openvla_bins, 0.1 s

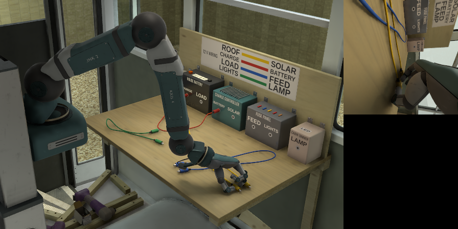R 210 233 1359, 46 88 -12, 82 -36 45, 9, tips 17 29 106, 18 61 107, 6 44 74. Base. Camera 806, 1 -90 -44

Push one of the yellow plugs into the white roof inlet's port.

128 128 128 128 128 128 27 128 128 128 128 128 128 128 128 128 128 128 128
